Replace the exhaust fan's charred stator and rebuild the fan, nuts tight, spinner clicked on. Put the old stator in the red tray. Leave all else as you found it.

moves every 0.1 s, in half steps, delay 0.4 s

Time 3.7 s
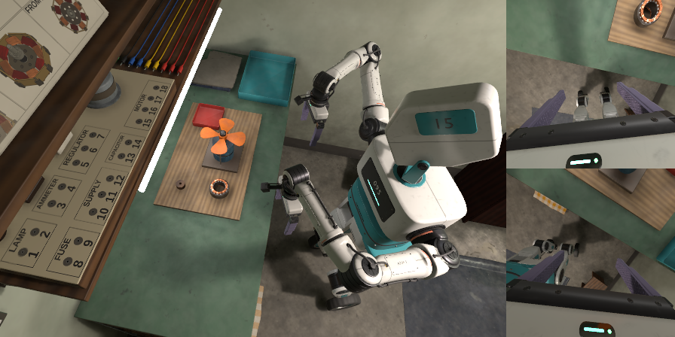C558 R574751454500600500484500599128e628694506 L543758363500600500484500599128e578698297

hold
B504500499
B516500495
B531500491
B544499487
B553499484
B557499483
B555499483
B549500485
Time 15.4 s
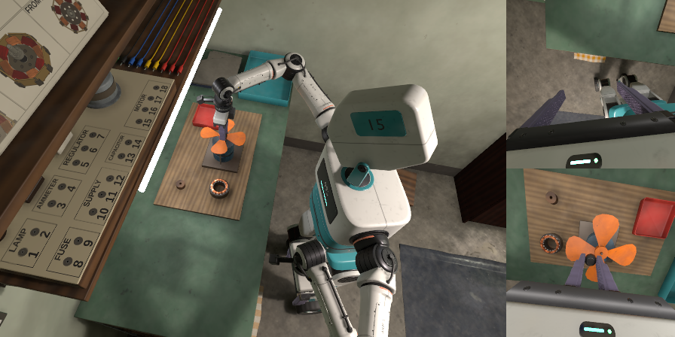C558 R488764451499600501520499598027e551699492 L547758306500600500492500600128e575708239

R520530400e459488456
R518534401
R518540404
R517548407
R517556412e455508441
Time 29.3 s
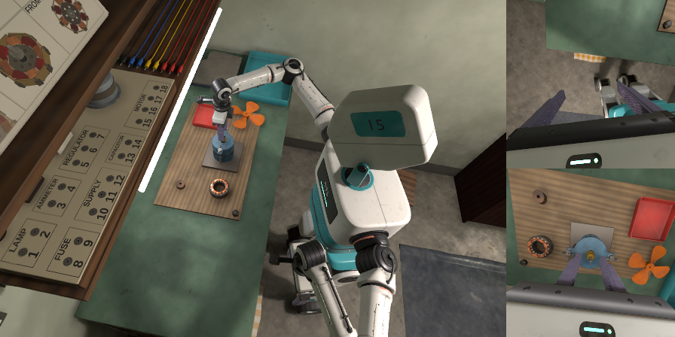C558 R485772464500600501520499598047e553708495 L547758306500600500492500600128e575708239

R500514500498500501500
hold
R500500500
hold
hold
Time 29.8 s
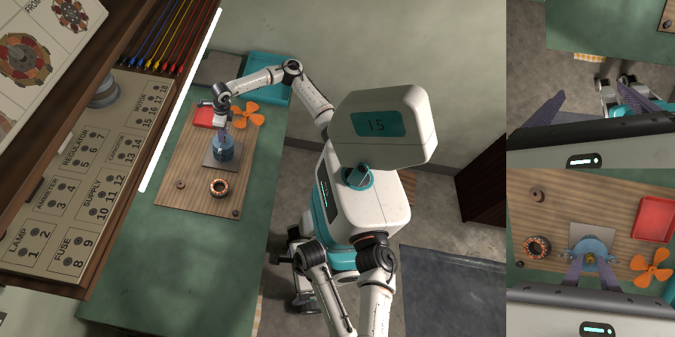C558 R485778464500600501519499598036e553710496 L547758306500600500492500600128e575708239

hold
hold
R500500500500500500464
hold
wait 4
R500494500
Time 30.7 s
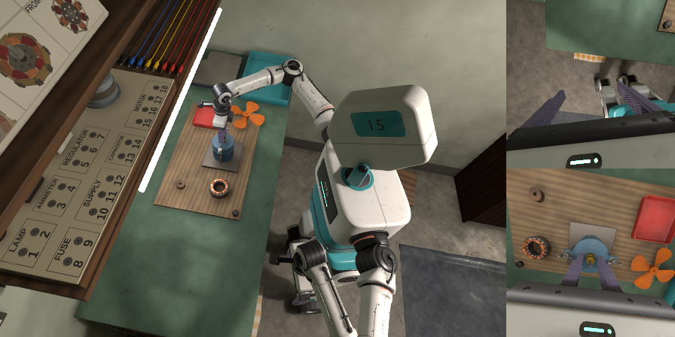C558 R485778464500600500519500598021e553710496 L547758306500600500492500600128e575708239

R500484500
R500470500
R500460500
R500456500
R500454500
R502460493
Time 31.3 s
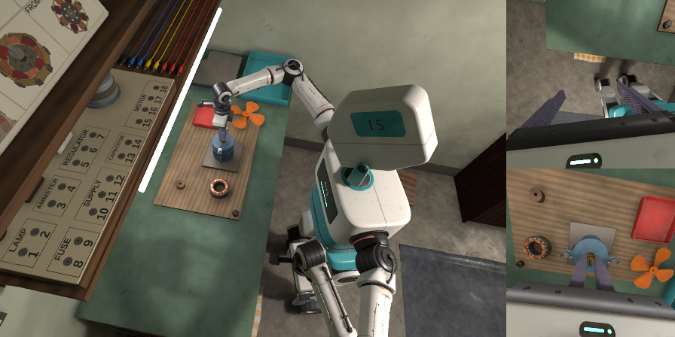C558 R485775464500600500519500598018e553709496 L547758306500600500492500600128e575708239

R505474483
R508490468
R514506450
R519524431
R522538418499500498500
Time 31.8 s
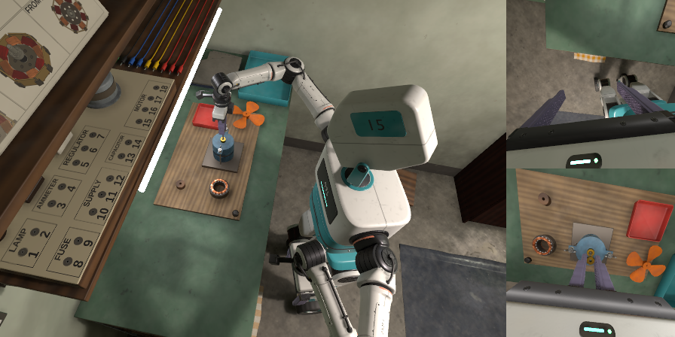C558 R485764463499600500519500598018e553706495 L547758306500600500492500600128e575708239

R524546414e476498483
R524550412
R524554414
R523558417
R522558418
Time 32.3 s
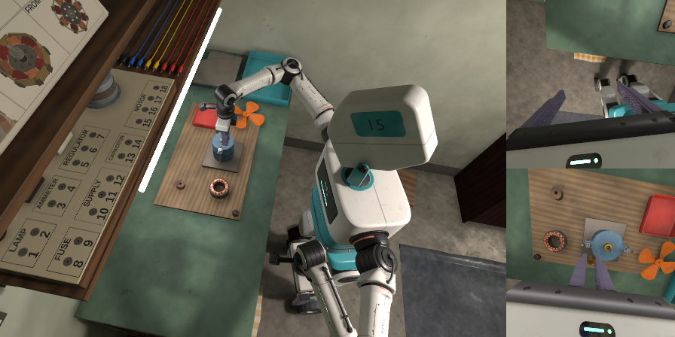C558 R490770446500600500519500598018e548706492 L547758306500600500492500600128e575708239

R522560418e458506460
R522564421
R521566424
R519568431
R517568441
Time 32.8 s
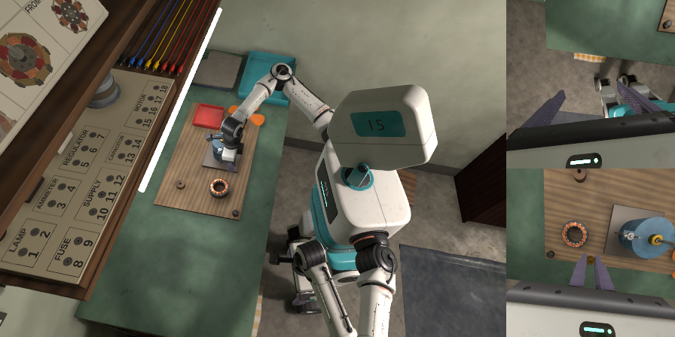C558 R497785422500600500519500598018e537708482 L547758306500600500492500600128e575708239

R512562457
R506554475
R502542490
R500528497
R500514500
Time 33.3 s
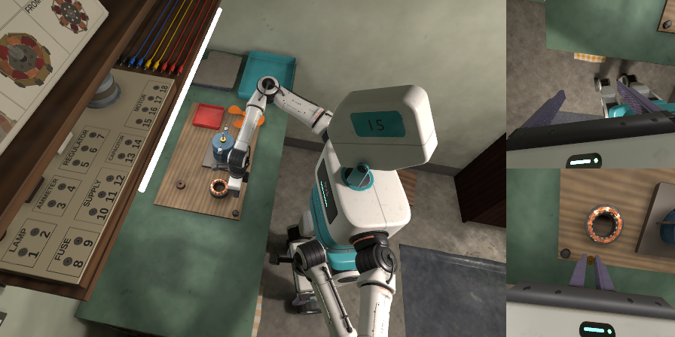C558 R502804404501600500519500598018e527715470 L547758306500600500492500600128e575708239

hold
hold
R500502500500500500517
hold
hold
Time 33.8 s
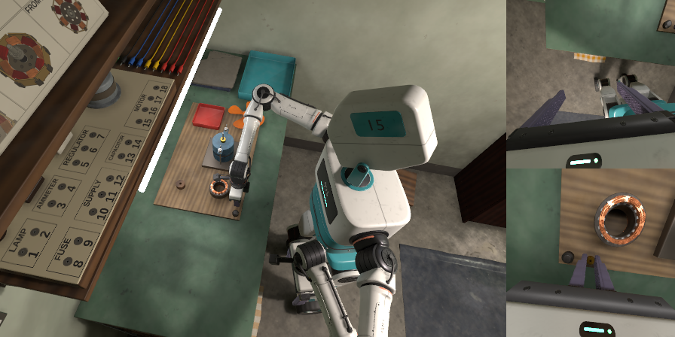C558 R503812401500600500519500598018e525718468 L547758306500600500492500600128e575708239

hold
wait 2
R500496500
R500482500500502500500
R500464503500508500500e504476502
R498442510500532500500
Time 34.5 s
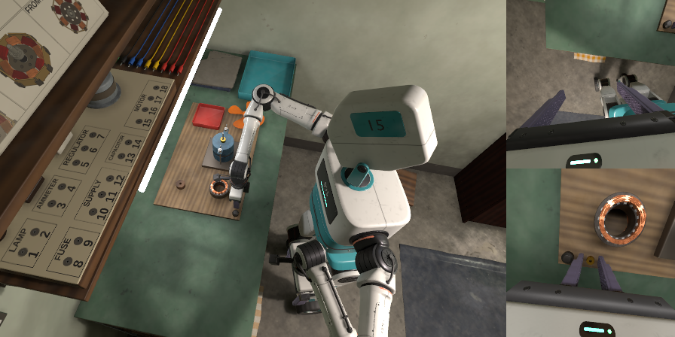C558 R503812401500600500519500598035e525719468 L547758306500600500492500600128e575708239

R497428518500560500500
R495428529500578500500
R493436542502586499500
R492442547500588497500e531470532
R492450550500588500500
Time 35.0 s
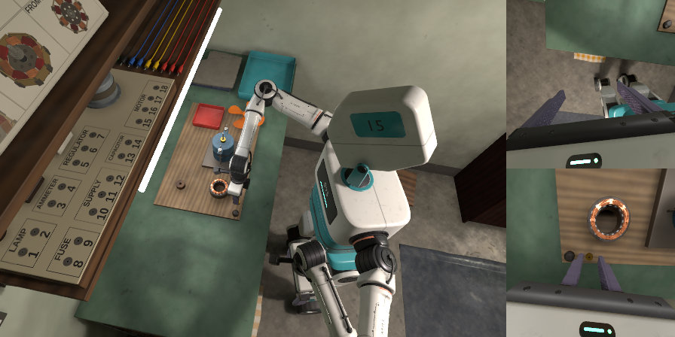C558 R502800404500600500543501590035e528712472 L547758306500600500492500600128e575708239

R492456550500588500500
R492462550500588500500
R489464550502590499500
R490466552502590499500e529486523
R490470552500588500500e530484522
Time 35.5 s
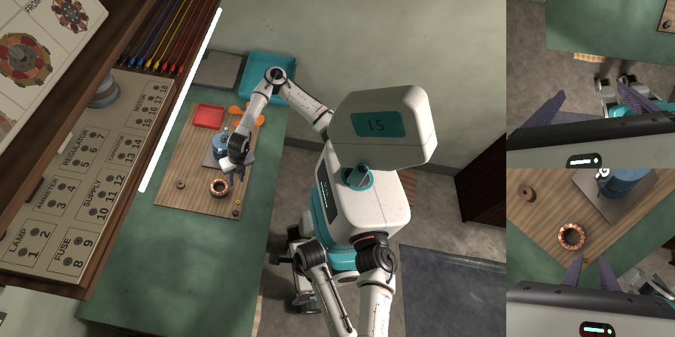C558 R500785416500600500596500529035e537706481 L547758306500600500492500600128e575708239

R492472550500588500500
R490474552500588500500
R490476554502588499500
R490478554502588499500
R490478554500588500500
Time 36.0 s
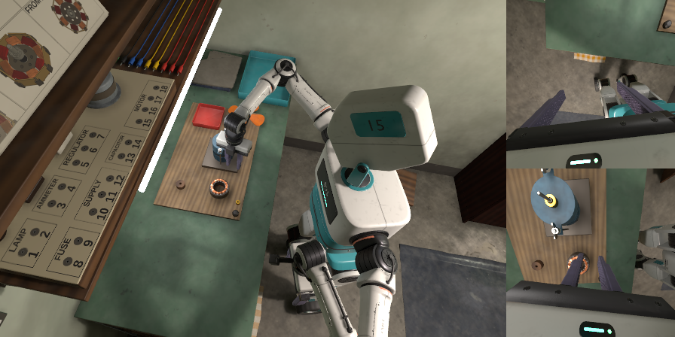C558 R497776430500600499584500446035e545703488 L547758306500600500492500600128e575708239

R491480556500588500500e524496514
R489480557502590499500e523494512
R489482557503588500500e520498512
R489484560503588500500e520502512
R487486564500588500500e520504512
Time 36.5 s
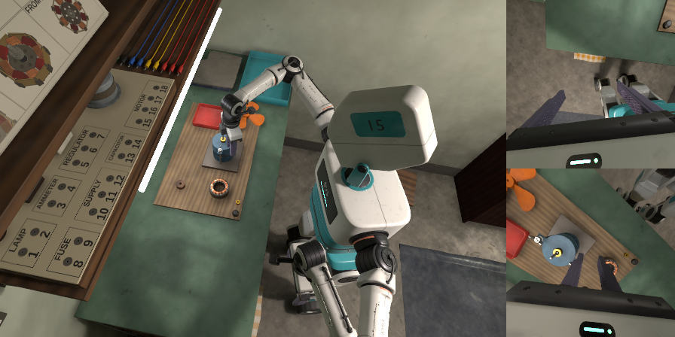C558 R494770445500600499515499401035e553703494 L547758306500600500492500600128e575708239

R488490568500588500500e516504510
R488494571502588499500
R488502571502584499500
R487516564502574499500
R490524554501560502500
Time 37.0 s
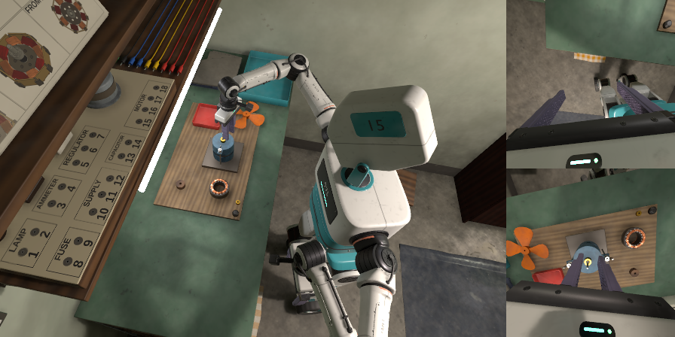C558 R491765463500600499436499423035e558704497 L547758306500600500492500600128e575708239

R493528533501542502500
R497526515500528500500
R499518506502516499500
hold
R499500498501500502500
